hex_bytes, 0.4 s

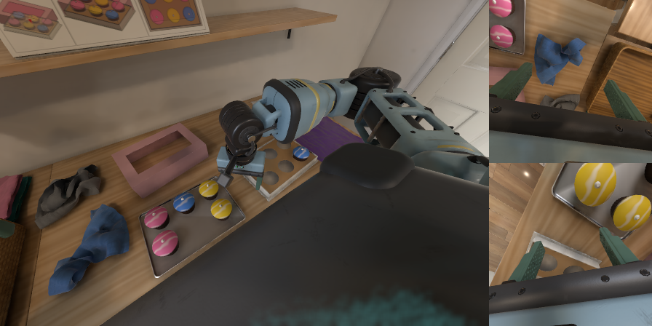R -8 403 262, 0 100 1, -99 0 16, 84. L -416 253 47, 0 100 0, -81 0 -58, 110. Base. Head -35 50. Camera 510, 0 77 64, 100 0 0

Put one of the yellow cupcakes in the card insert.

A82A4986780181282F3CC800800800800800800000800800800800800
